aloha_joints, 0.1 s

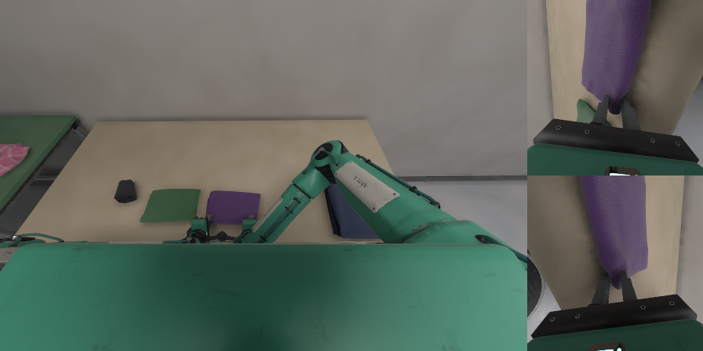R joints 64 -6 -134 108 17 -98 49, 359 53 826, 72 0 -70, 70 0 72, 20. L joints 24 56 -93 126 -26 -72 10, 359 229 827, 71 -1 -70, -70 -1 -71, 23. Torso joints 771. Base. Head 0 57. Camera 123 2 1548, 54 0 -84, 0 -100 0
[0.418, 0.980, -1.627, 2.206, -0.450, -1.261, 0.181, 0.21, 1.125, -0.099, -2.342, 1.879, 0.298, -1.706, 0.852, 0.19, 0.771, 0.000, 0.000, 0.000, 0.001, 1.000]

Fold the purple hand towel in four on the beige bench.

[0.420, 0.987, -1.622, 2.225, -0.442, -1.269, 0.172, 0.31, 1.131, -0.096, -2.332, 1.893, 0.304, -1.716, 0.849, 0.29, 0.770, 0.000, 0.000, 0.000, 0.003, 0.999]
